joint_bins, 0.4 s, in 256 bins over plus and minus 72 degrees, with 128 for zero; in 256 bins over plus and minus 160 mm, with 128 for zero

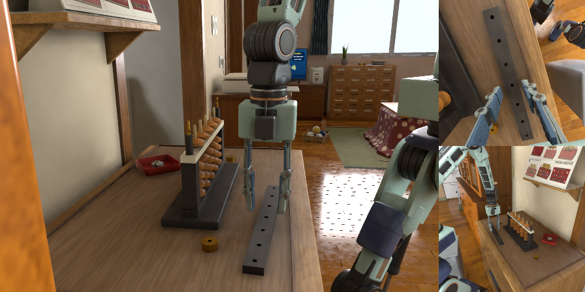R joints 34 44 20 115 -33 26 -32, 446 -127 60, 0 0 -100, -68 73 0, 44. Torso joints 371. Base. Camera 846 346 339, -51 -81 -27, -84 54 -2

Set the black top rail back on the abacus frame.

125 133 124 127 126 123 130 82 128 128 128 128
